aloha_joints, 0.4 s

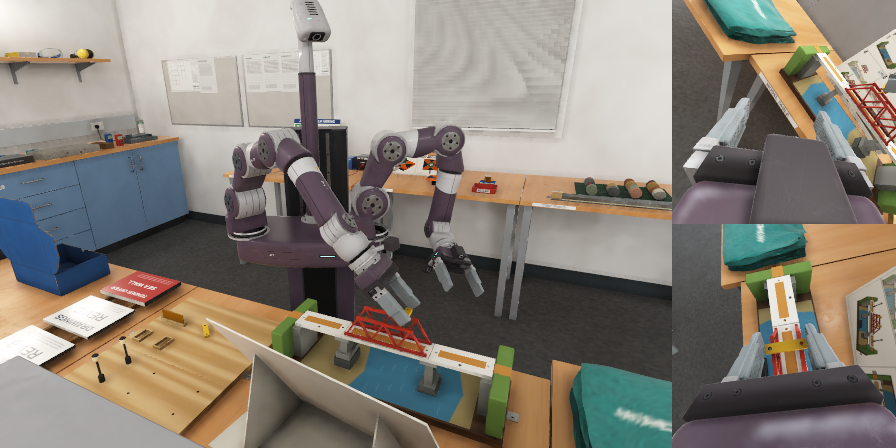R joints -44 32 29 70 -114 -19 -84, 456 281 181, 25 66 -71, 93 -36 0, 57. L joints 100 20 51 118 -82 -67 13, 221 444 107, 89 22 -41, 38 -86 36, 94. Torso joints 655. Base. Camera 1202 226 651, -93 -11 -35, -11 99 -3
[1.750, 0.353, 0.884, 2.063, -1.438, -1.166, 0.226, 1.00, -0.759, 0.552, 0.500, 1.219, -1.989, -0.337, -1.461, 0.61, 0.655, 0.000, 0.000, 0.000]

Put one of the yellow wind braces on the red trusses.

[1.750, 0.353, 0.884, 2.063, -1.438, -1.166, 0.226, 1.00, -0.756, 0.552, 0.531, 1.197, -1.951, -0.347, -1.502, 0.49, 0.655, 0.000, 0.000, 0.000]
